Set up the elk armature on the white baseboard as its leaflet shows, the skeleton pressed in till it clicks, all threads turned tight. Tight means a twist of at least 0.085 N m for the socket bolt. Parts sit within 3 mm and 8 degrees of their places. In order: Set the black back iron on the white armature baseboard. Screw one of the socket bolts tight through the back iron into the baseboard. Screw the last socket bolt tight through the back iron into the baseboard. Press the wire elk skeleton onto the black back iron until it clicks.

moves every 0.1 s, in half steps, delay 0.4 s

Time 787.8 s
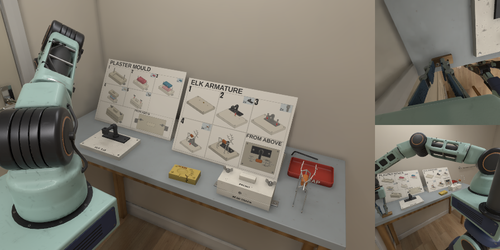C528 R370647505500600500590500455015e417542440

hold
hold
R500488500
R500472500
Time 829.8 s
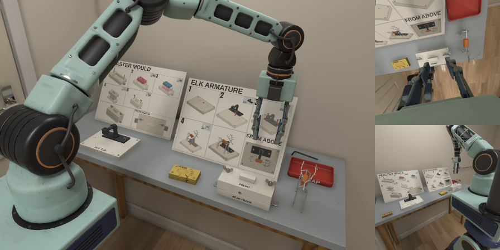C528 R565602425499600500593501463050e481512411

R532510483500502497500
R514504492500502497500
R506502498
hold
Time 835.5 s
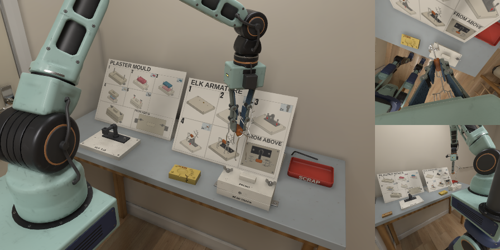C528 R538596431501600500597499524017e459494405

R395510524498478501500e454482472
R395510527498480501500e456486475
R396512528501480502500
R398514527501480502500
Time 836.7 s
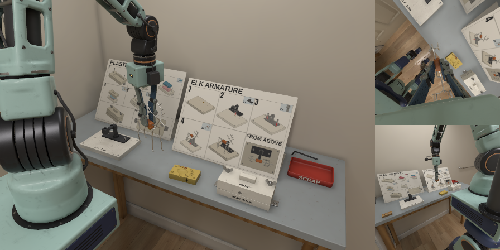C528 R468602449501600500575499566017e430481388

R405516554500478500500
R410516560500478500500
R415516564501480502500e458534541
R433518568501482502500
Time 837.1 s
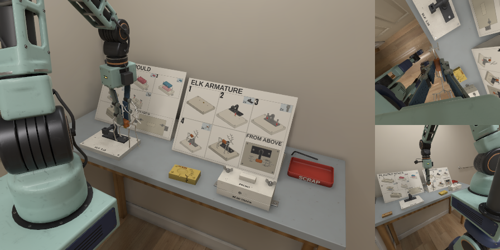C528 R447606458501600501564499577017e423484391

R456522571501486502500
R486532568501492502500
R512538556
R519530538
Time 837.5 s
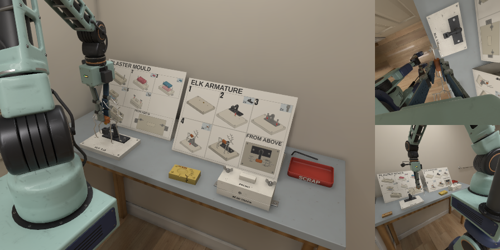C528 R427610471501600500551499586017e414490400

R515520526
R507510512503500500500
R504504505
hold
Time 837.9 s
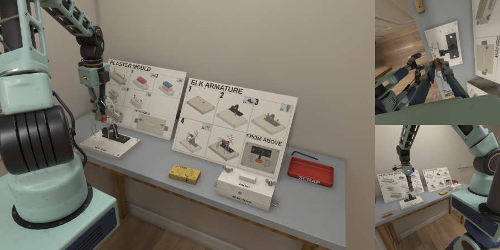C528 R422616485501600499545500589017e411500412

hold
hold
hold
hold
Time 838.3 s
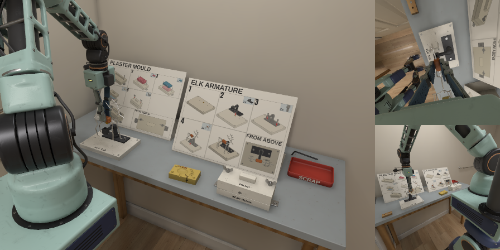C528 R424619489500600501545499589017e412502415

R494506502
R488514504500498500500
R485518506
R486518505
R492518503
R497514502500500500500
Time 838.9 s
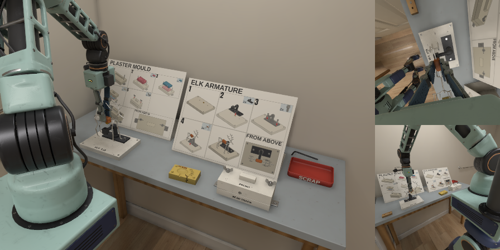C528 R424620489500600501545499589017e412502415

R500512500
R502512499
R502514499
R500512500
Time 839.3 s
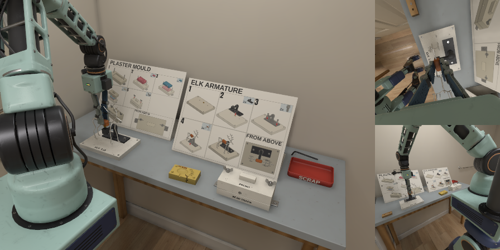C528 R421624490500600501544499590017e410505417

hold
R500502500
hold
hold
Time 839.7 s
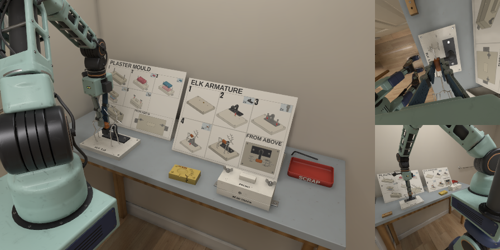C528 R421627490500600501544499590017e410506418

R500502500
R500506500
R500510500
R500514500
R500518500
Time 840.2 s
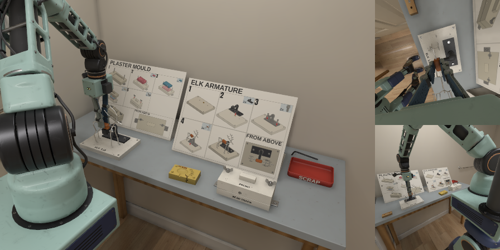C528 R421627490500600501544499590017e410507419

R500522500
R500526500
R500528500
hold
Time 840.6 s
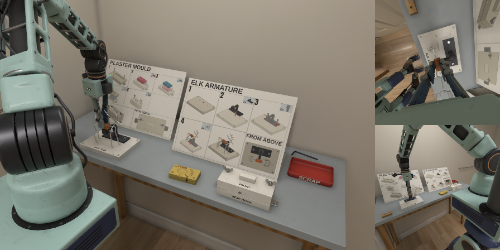C528 R421628490500600501544499590017e410507419

R500526500
R500518500
R500510500
R500502500
R500494500
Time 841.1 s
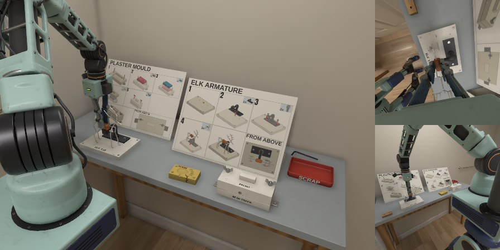C528 R421628490500600501544499590017e410507419

hold
hold
hold
hold
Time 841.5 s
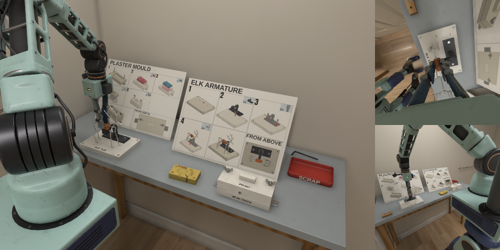C528 R421628490500600501544499590017e410507419

hold
hold
R500496500500498500529
R500498500
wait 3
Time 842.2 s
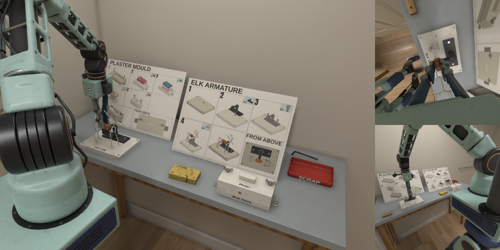C528 R421628490500600501544499590017e410507419

hold
R500498500
R500484500
R500464500
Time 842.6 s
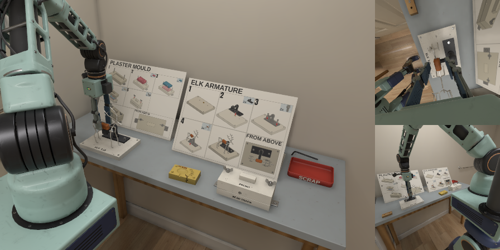C528 R421628490500600501544499590046e410506419

R499438498
R499416498
R500402500497502500500
R496406495
R486422471
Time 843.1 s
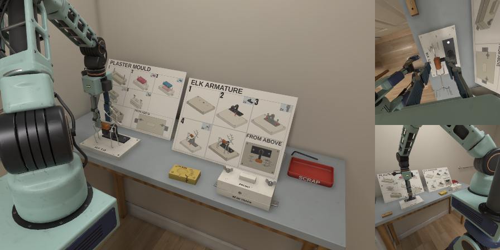C528 R421624490500600501543499590046e410505417

R472438446
R466454431
R467468432
R476480448
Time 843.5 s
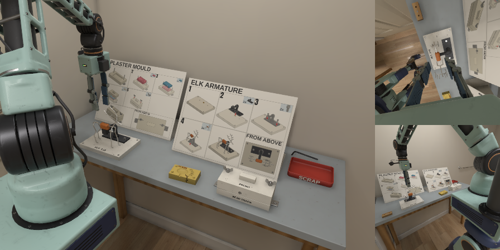C528 R421604489500600500544500590046e412498410

R484488469
R493494488
R496498495
hold
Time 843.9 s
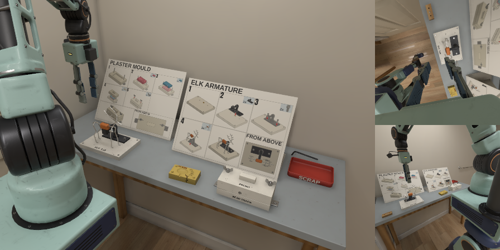C528 R414593476500600501544499590046e413488396

hold
hold
hold
hold
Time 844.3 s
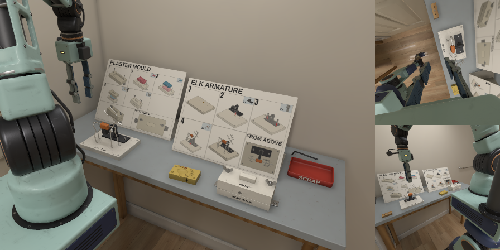C528 R412592472500600500544500590046e413486392

hold
hold
hold
hold
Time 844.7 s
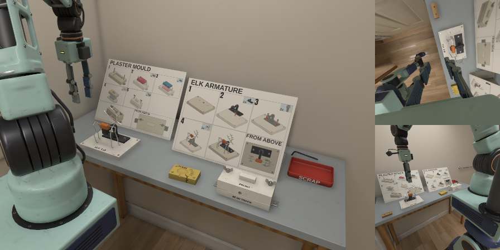C528 R412592472500600500544500590046e413486392

hold
hold
hold
hold
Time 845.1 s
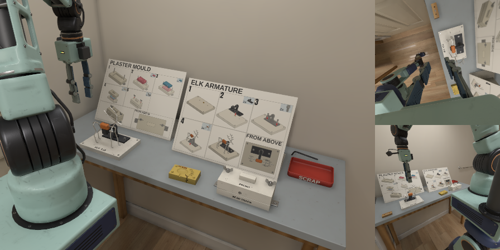C528 R412592472500600500544500590046e413486392

done
